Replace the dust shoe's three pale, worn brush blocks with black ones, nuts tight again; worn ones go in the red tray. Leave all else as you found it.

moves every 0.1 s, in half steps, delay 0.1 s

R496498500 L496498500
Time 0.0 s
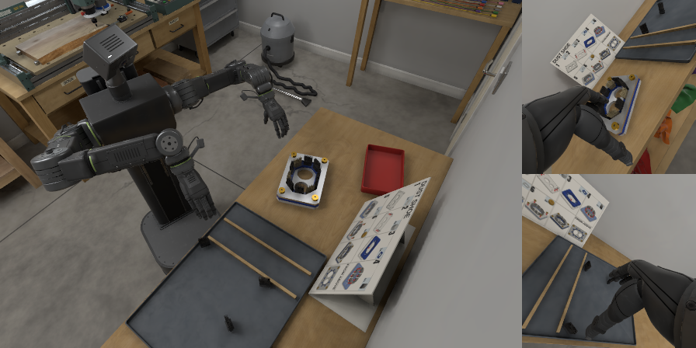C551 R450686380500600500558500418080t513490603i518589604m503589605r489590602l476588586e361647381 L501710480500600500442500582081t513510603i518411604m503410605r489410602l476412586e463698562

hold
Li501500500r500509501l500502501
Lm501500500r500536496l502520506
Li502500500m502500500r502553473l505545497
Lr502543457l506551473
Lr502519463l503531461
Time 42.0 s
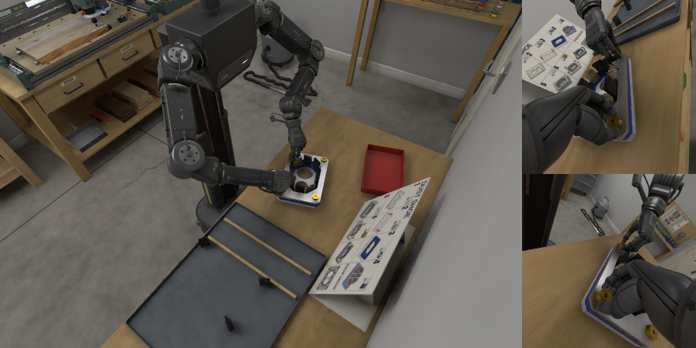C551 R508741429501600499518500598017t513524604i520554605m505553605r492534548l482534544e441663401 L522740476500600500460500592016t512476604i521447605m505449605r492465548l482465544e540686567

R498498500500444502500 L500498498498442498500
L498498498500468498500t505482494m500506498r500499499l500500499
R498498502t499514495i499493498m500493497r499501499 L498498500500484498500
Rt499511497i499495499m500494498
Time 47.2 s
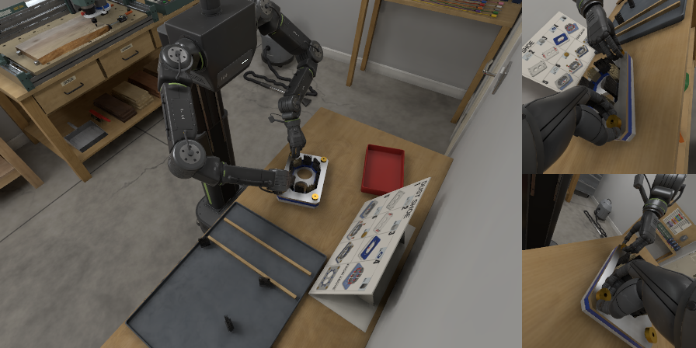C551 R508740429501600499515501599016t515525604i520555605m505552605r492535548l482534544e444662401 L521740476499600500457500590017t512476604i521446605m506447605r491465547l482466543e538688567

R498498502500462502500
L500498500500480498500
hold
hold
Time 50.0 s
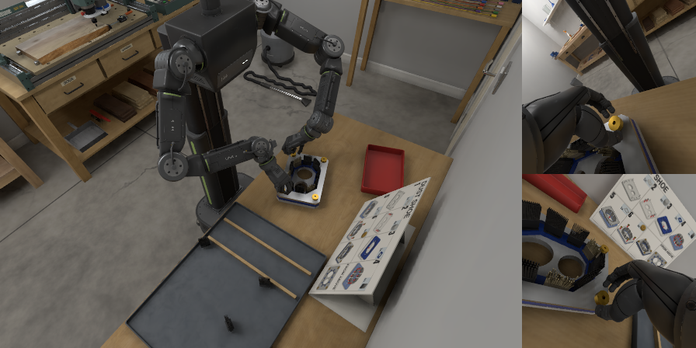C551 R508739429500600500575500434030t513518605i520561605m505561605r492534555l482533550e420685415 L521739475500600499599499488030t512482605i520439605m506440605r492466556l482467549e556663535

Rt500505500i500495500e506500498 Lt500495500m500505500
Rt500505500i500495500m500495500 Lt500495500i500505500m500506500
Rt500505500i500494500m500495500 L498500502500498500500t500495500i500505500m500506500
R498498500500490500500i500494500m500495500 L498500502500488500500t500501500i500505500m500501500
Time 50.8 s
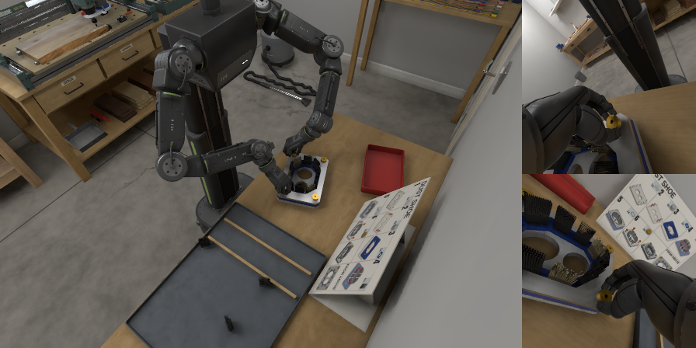C551 R508740429500600500587500451017t513524604i520554605m505554605r492534554l482533549e419681412 L521740475501600500600499510018t512476604i520446605m505446606r492466554l482467549e557663539

R500498502500390498500t501517494i499491497m500492497l501500498 L500498502498390502500t502485496i499507498m500508497
R500498502502386498500r500500498 L500498502498386502500t502484495i498508498m500509497r500500498l501500498e515486572
R498498502502384498500r500500498l501500498 L500500504498384502500t502483494i498509497m500509496r500500498
R500496502502386498500 L498498504498384502500r500500498l500500498
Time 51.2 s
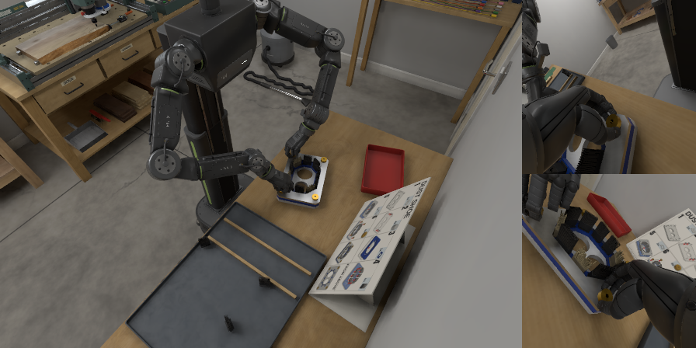C551 R507741430499600500600501510016t512525604i521553605m504555605r492534551l483533546e419669403 L522740475502600501577498563017t512475604i520446605m505447605r492466552l483467546e559661550

R500496498500388498500m500491497r500500498l500500498 L496498502496386502500t502484495r500500498l500500498
R502496496500388498500 L496498502494386502500
R502496498500388498500i498492498r500500498l500500498 L498498500494384500500m500508497r500500498l500499498
R502496500500384498500 L500498500494382500500
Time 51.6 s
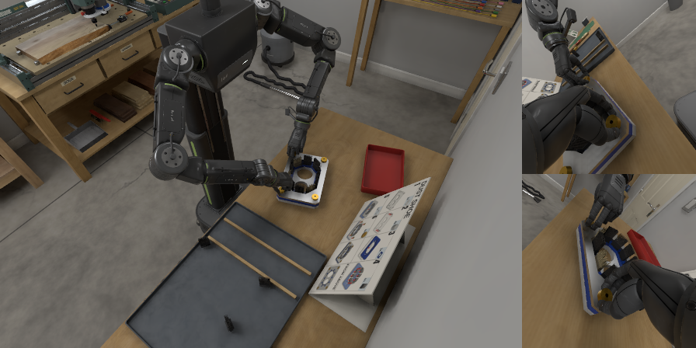C551 R507741429499600499577501564015t515526604i521554605m504553605r492534549l483533544e429660398 L521740475500600501529499596017t510476604i520447605m505447605r492466549l482467544e554670562

R502496502502382500500e574512513 L502498500496380498500t505483495i499507498r500499498
R502496502502382500500t498516495i498490497r499501499l500501499 L502498500496380498500
R502496502502384500500 L502498500498382498500
R500496504502402500500 L502498500498400498500
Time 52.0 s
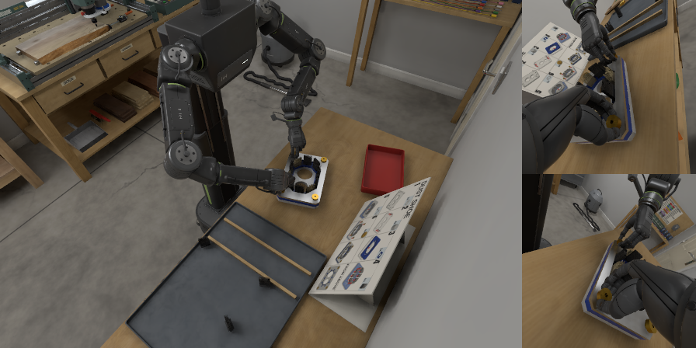C551 R508740429501600499526501597016t514525604i521554605m504554605r492535548l482534543e439662400 L521740475500600500468500595017t512476604i520446605m505447605r492465548l482466543e541685567

R500496504502428502500 L500498500498424498500
R500498504502456502500m501492497r500501499l500501500 L500498502498454498500
hold
L500498502500490498500
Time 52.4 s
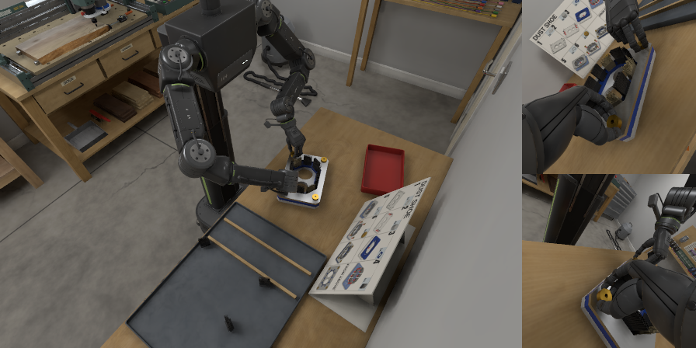C551 R508740429501600500495500600016t514525604i521553605m505553605r491535547l482535543e446663402 L522740475500600499439501579017t512476604i520446605m505448605r492465548l482466543e534691566

hold
R498498504
hold
Rt499515496i498492498m500494498 Lt502484495m500506498r500499499l500499500
Rt499506498i499497499m500497499 Lt501493498i499503499m500502499
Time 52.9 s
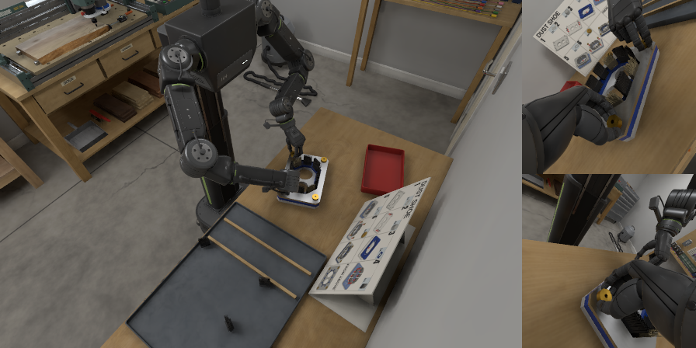C551 R508740429500600500493500600016t513524604i521553605m505553605r491536547l482535543e447663402 L522740475500600500438501578017t512476604i520446605m505448605r492465548l482466543e533692566

Rt500500499i500501500m500501500 Lt500501500i500499500m500499500r500501500l500501500
R498492504500504500500t500499500i500502500e500492496 L500494500500504500500t500501500i500499500m500499500r500501501l500501500
R498486502500510500500t500499500i500502500m500502500 L498486502500510500500t500501500i500498500m500498500
R498478502500524500500t500499500i500503500m500503500 L498480502500524500500t500501500i500498500m500498500e528476503
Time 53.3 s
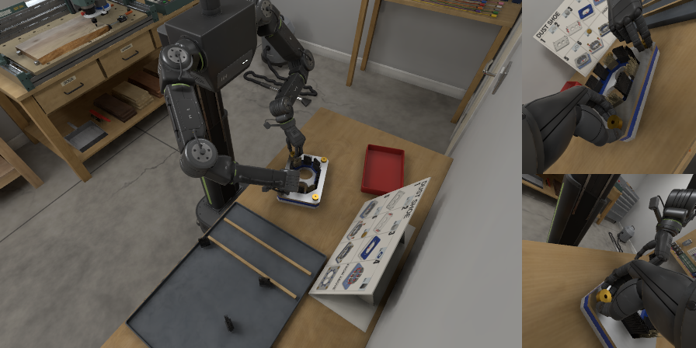C551 R508740429500600500495500600021t514521604i521555605m505555605r491536547l482535543e446662402 L522740475501600500439501579021t512479605i520445605m505446605r492466548l482466543e534691566

R498474502500538500500t500497500i500505500m500505500 L498474502500540500500t500504500i500495500m500495500e542464509
R498476502500572500500t500496500i500505500m500505500r500499504l500498502 L498476502500574500500m500494500r500500503l500500501e564440513
R498480500500608500500t499497500r500499503l500498504 L498480502502608500500i500497500m500495500l501501504e584416510
R498484500500628500500i499502500m501502500r500499506 L498484502500628500500i500498500r499499504e594398498
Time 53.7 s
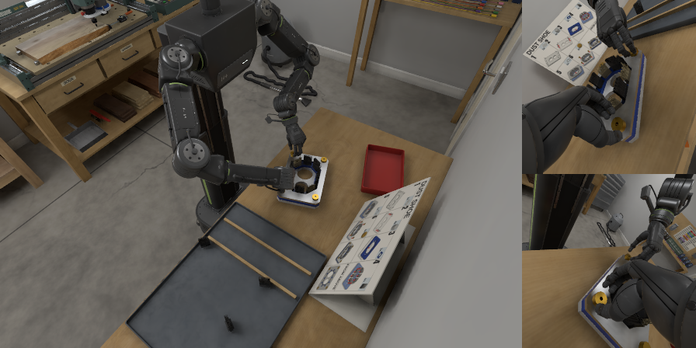C551 R508736429500600499526501596029t513518604i521560605m505560605r492535550l482533545e439659399 L521736475501600500468500595030t512482605i520440605m505440605r492466550l482466545e542684567

R498486500500634498500 L498486502500632502500r500500504
R498488504502630498500r500499504l501500501e426488491 L500488502500630502500r500501504l500500501
R498490508504626496500r500500502l501500501e420530512 L502490502500626502500l500500501
R500492510504626494500l500500501e419570534 L506492502500626502500l500500501e558404419
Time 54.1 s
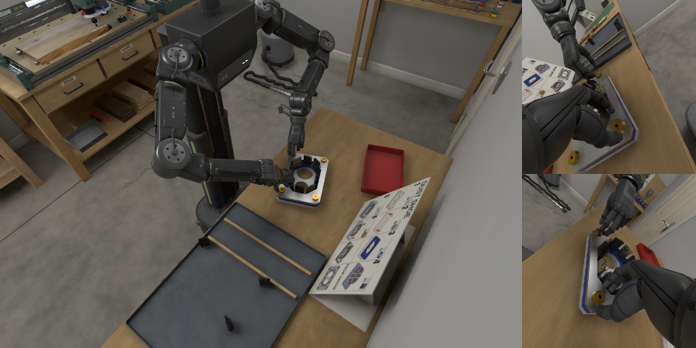C551 R507735429498600498582503557031t513518604i520561605m506561605r492534555l482533547e427657397 L520735476502600501537498593031t512483605i520439605m505439605r492466555l482467548e555668562

R500496506502636494500l500500501e427594549 L508496500500632502500l500500501
R502500498500648494500l500500501 L504498498500642502500l500500501
R502504494498658494500l500500501 L500502498498654504500l500500502
R504508494496664494500l500500502 L496506498500658506500
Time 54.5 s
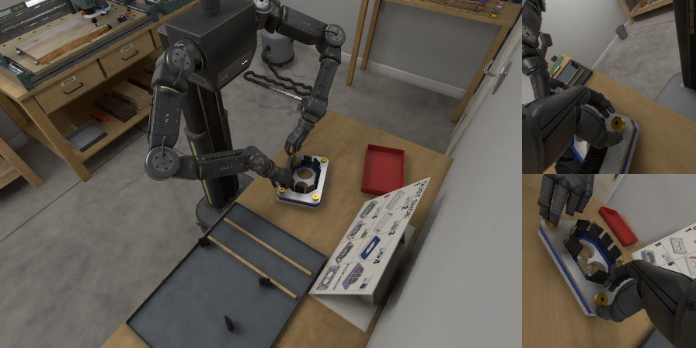C551 R507736430497600501599503488031t513518604i520561605m506561605r492534555l482533549e418672405 L522736476504600501589496545031t512483605i520439605m505439605r492467555l482467549e559660549

R502514496496632494500 L496512498500628508500
R500520498496586496500 L496518498500582506500
R498522498 L496520500
R498520500t500501500i500499500m500499500 L496518502t500498500m500501500
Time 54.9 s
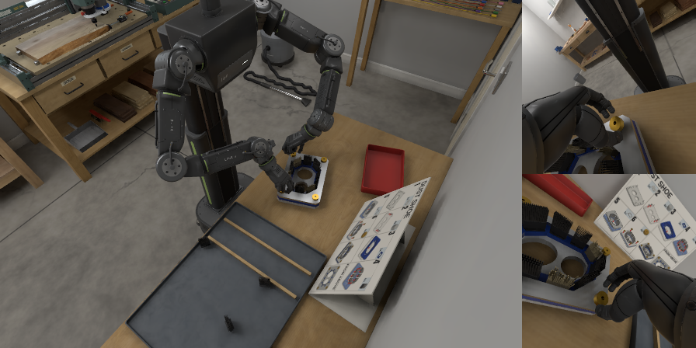C551 R508738429500600501578500437031t513518604i520561605m506561605r492534555l482533550e420684414 L522738475500600499600500492031t512483605i520439605m505439605r492467555l482467550e556663536

Rt500505500i500495500m500495500 L496512502t500494500i500504500m500505500
R498506502498502500500 Lm500505500
Rt500504500i500495500m500495500 Lt500495500i500504500m500505500
Rt500504500i500495500m500495500 Lt500498500i500504500m500505500
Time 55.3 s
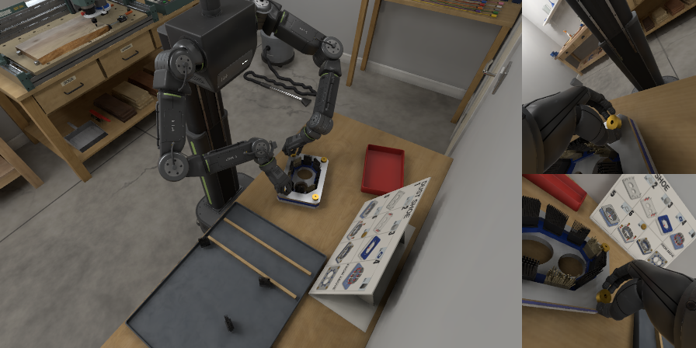C551 R508740429500600500576500435022t513522604i520556605m506556605r492534555l482533550e420685415 L521740475500600499599500490022t512478605i520443605m505444605r492467555l482467550e555664535

R498500502500492500500t500501500i500495500m500495500 L498500502500492500500t500501500i500504500m500505500e502494502
R498500502500478500500i500499500m500499500 L498500502500478500500i500504501m500501500
R498500502500450500500t501508498i499497499m499496498r500500499l501500499 L500500502500450500500i500504500
R498500502500424500500t501515496i499494498m499493497r500500497l501500498e485444452 L500500502500424500500t501496499i500501500m500503499
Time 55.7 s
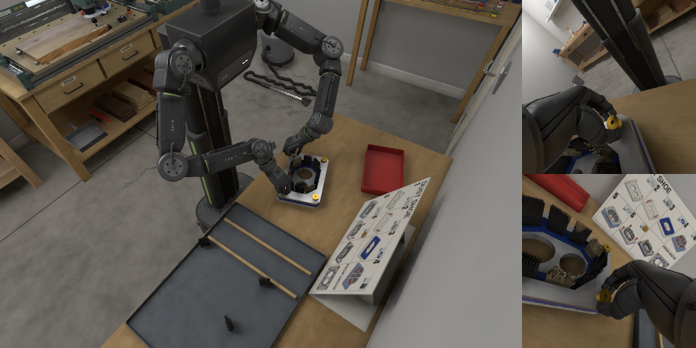C551 R508740429500600500582500443019t513523604i520555606m505555606r492534555l482533550e419683414 L521740475501600500600499499021t512479605i520446606m505446606r492467555l482467550e556664537

R498498502500402500500t501517494i499492497m500492496 L500500502500402500500t501489497i499504498m500507497r500500499l500500499
R498498502500392500500t500517494i499491497m500491496l501500498 L502498502498392500500t502483495i498506497m499510496r500500497l501500498e515490576
R498498502500386500500t500516495r500500498l501500498 L502498502498386500500t502482495i498508497m499511496
R498498502502386498500r500500498 L502498502498384500500l501500498
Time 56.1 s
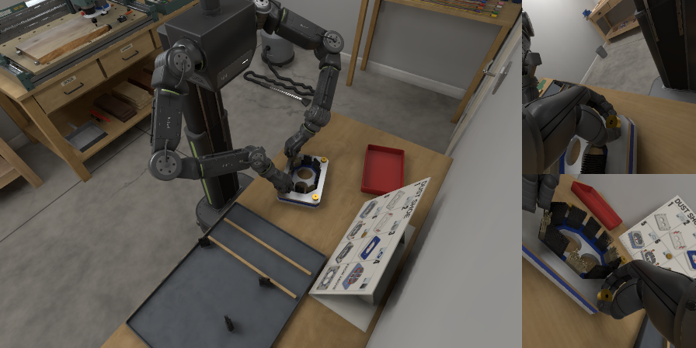C551 R508740430499600499600501493016t513525604i520553605m505555605r492534552l483533547e418672405 L521740475502600501586498550017t513476604i520447605m505446605r492467553l482467548e558663548

R498498500502386498500m500490497r500500498l500500498 L500498502496386502500t501484495r500500498l500500498
R500498498502388498500 L498498502496386504500t500484495r500500498l500500498
R500498494500388498500r500500498l500500498 L496496502494386502500r500500498l500500498
R502496496500388498500 L498496500496384502500
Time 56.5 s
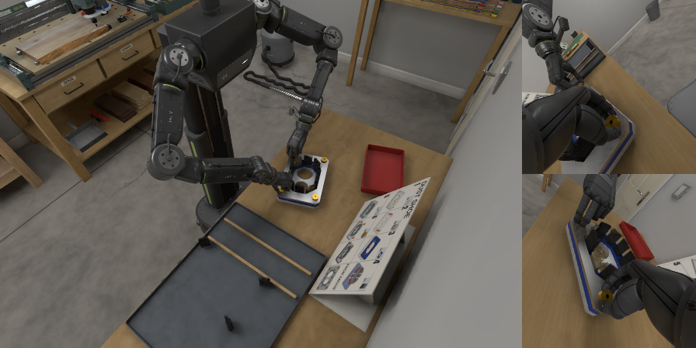C551 R507740430499600499586501552016t513525604i520553605m505554605r492534550l482533545e426661398 L521740475500600502543498590017t512476604i519448605m505446606r492467551l482467546e556667559

R502496498502386498500 L500496500496382498500m500511495r500500498l500499498
R502496500502384498500t498515495r500501498l500501499 L502498500496380498500
R500498500504384500500 L502498500496380498500
R500498502502384500500 L504498500496382498500t504484495i499506498m499512495r500499499l500499499
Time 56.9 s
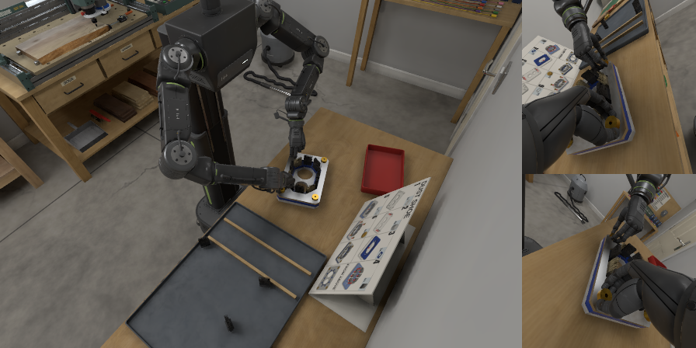C551 R508740429500600499542501591016t515526604i520554605m505554605r492534548l482534544e436661399 L521740475500600501484499599017t510476604i519448605m506446606r492467549l482466544e544682567

R500498502502402500500 L504498502498398498500e426570489
R500498504502424502500 L504498502498422498500
R500498502500454502500 L502498502500452498500
L500498502500474498500r499499499
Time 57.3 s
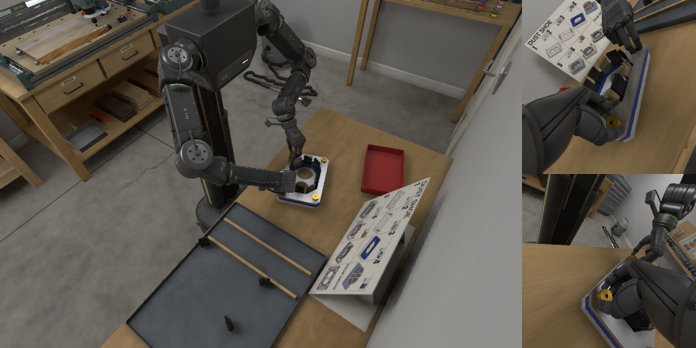C551 R508740429501600500498500600016t514525604i520553605m505554605r492535548l482534544e445663402 L522740475500600500441500581017t512476604i519447605m505446606r492466548l482465543e534691566

Rt498515495r499501499l500501499
R500498502500496500500t497510497i499494499m500493497
hold
Rr500501500
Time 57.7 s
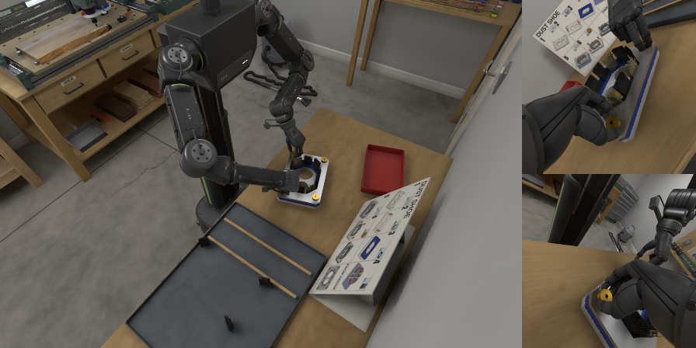C551 R508740429501600500493500600017t513525604i520553605m505555605r491535547l482535543e446663402 L522740475500600500437500578017t512476604i519447605m505446606r491465547l482465543e533692565

hold
Rt498510497i499495498 Lt501485495m499510495r500499500l500500499
Rt499505499i500498499m500497499 Lt500493498i500503499m500505498
Rt501500500i500501500m500501500r500499500 L500498502500502500500t500501500i500499500m501500500r500501500l500500501
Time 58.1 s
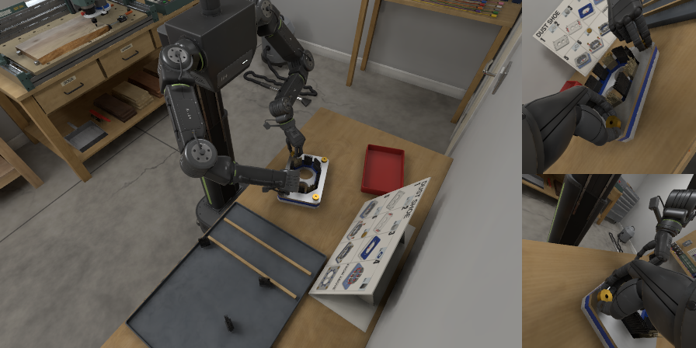C551 R508740429501600500493500600017t513524604i520553605m505555605r491536547l482535543e447663402 L522740475500600500438500578017t512477604i520447605m505446606r491464547l482465543e533692565

R498494502498504500500t500499500i500501500e502490496 L500494504500506500500t500501500m500499500r500501500l500500501
R498486502500510500500t500498500i500502500m500502500 L498486504500510500500t500501500i500498500m500498500
R498480502500522500500t500498500i500502500m500502500 L498480502500522500500t500502500i500498500m500498500
R498474502500536500500t500496500i500504500m500504500 L498474502500536500500t500504500i500496500m500496500
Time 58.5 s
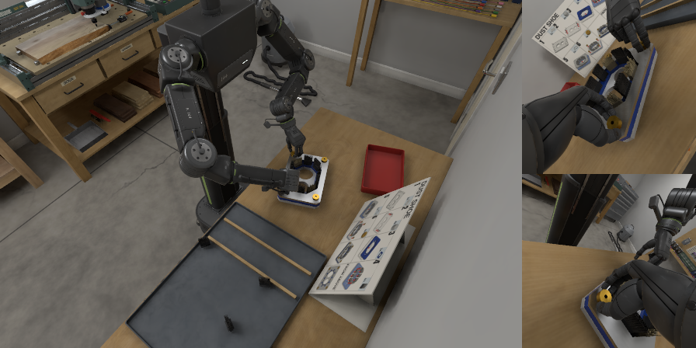C551 R508739429500600500498500600022t513522604i520555605m505557606r492535547l482535543e446662401 L522739475500600500441500581022t512479604i520445605m505444606r491465548l481465544e534691566

R498474502500568500500i500506500m500504500r500500503l500500502 L500476502500568500500t500504500i500495500m500495499r500501503l500500501
R498478502500604500500t500497500r500499503l500499503 L498478502500604500500l501502504e582420512
R498484502500628500500r500499506l501498505 L500482502500628500500r500499504l501501503e598398500
R498488502500636500500l500499503 L500486504500634500500i500499500r500500504e600386480
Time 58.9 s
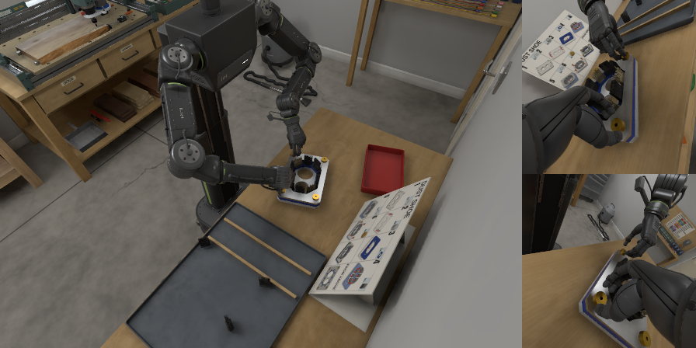C551 R508736429499600498541502591030t513518604i520561605m505561606r492534551l482533546e435659398 L521736475501600501483499599030t512482604i520440605m505439605r491466551l482467547e544681567

R498490504502632498500l500500503e426486491 L502488504498632502500l500500501e591384458
R498490508504628496500r500500502l500500501e420526512 L504490502498628502500r500501503l500500501e579388436
R500492510504626494500r500500502l501499502e419566532 L508492502498626502500r500500502l500500501e561404423
R502496508502634494500l500500501 L508496500500632502500l500500501e538432411
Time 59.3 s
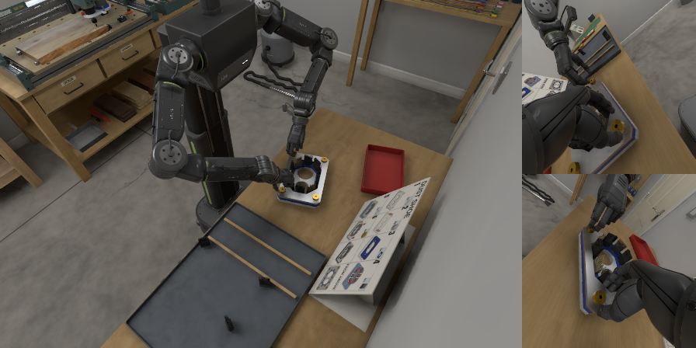C551 R508735430497600499590503544030t513518604i520561605m505561606r492534555l482533549e423661398 L521735476502600501551499586031t512483604i520439605m505439605r492467555l482466548e557665560

R502500500500646494500l500500501 L506498498500642502500l500500501e514468402
R504504496498658494500 L502502498500652504500l500500501
R504508494496662494500 L498506496500658506500
R502514496496632494500 L496512498500628506500
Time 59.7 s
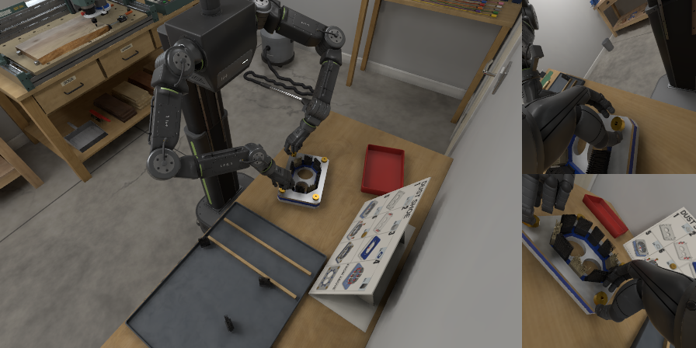C551 R508736430498600502595503469030t513518604i520561605m505561606r492534555l482533550e418676408 L522736476503600500596497527031t512483604i520439605m505439605r492466555l482466549e558662545

R498520498496586494500 L496518498500582504500
R496522500 L496520500l501500501
R496520502t500501500i499499500m500498500 L496520502t500499500m500501500l501501501
R498514502t500504500i499495500m500494500 Lt500495500i500504500m500505500
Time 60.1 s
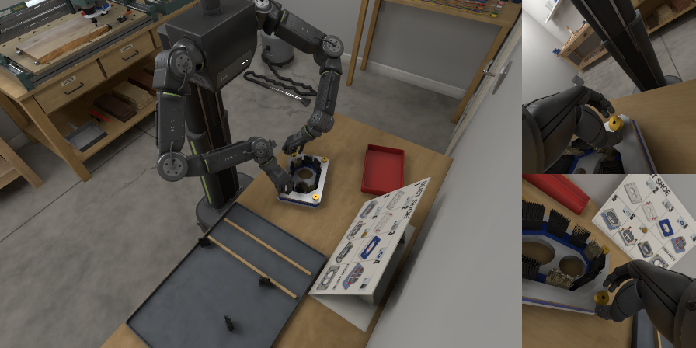C551 R508739429501600501577500437030t513518604i520561605m505561606r492534555l482533550e420684415 L522739475501600499600499492031t512483604i520439605m505439605r492466555l482467550e555664537

hold
Rt499504500i500495500m500494500 Lt500496500i500504500m500505500
Rt499504500i500495500m500494499 Lt500496500i500504500m500505500
R498500502500490500500t500504500i500495500m500499499 L498500502500490500500i500504500m500505500
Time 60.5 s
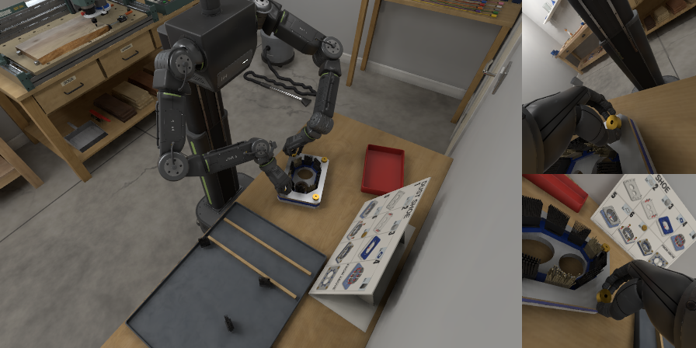C551 R508740429501600500577500436020t513522604i520555606m505555606r492534555l482533550e420685415 L522740475501600500600499491021t512478604i520444605m506445605r492466555l482467550e555665536

R498498502500476500500t500499500 L498500502500476500500t500501500i500504500m500499500e506496514
R498500502500450500500t500505499i500497499m500495499 L500500502500450500500t500499500i499500500m500501500
R498500502500424500500t500512497i499494498m500491498r500500498l501500498 L500500502500424500500t501491498i499502499m500505498r500500499l500500499
R498498502498404500500t501518494i499491497m500489496 L500498502498404500500t502485496i499506498m499508497r500500497l500500498
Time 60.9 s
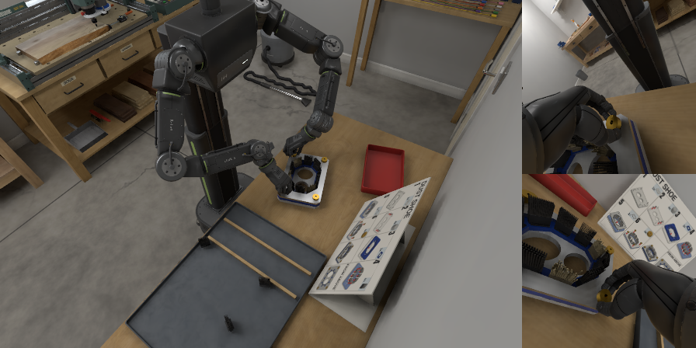C551 R508740429500600500589500453018t513523604i520554605m505554606r492534555l482533549e418681412 L522740475501600500599499512019t512477604i519446605m506445606r492466555l482467550e556664541

R496498502500394500500r500500497 L500498500498394502500t502483494i499509497m499510496e513492576
R496498502500388500500m499490496l501500498 L500498502498388502500l501500498
R496498502502386500500r500500498 L500498502498386502500t501484495r500500498l501499498
R498498500502386500500t501515495r500500498l500500498 L498498502496386502500r500500498
